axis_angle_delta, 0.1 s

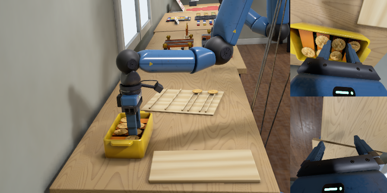R 332 -345 160, 11 -6 -99, 72 70 4, 94. L 398 550 69, 0 0 -100, -26 97 0, 48. Base. Camera -137 1526 568, 42 -84 -33, -90 -42 -7

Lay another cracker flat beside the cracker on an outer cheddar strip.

left position: -0.1 -0.1 0.5
base: 0.0 0.0 0.0
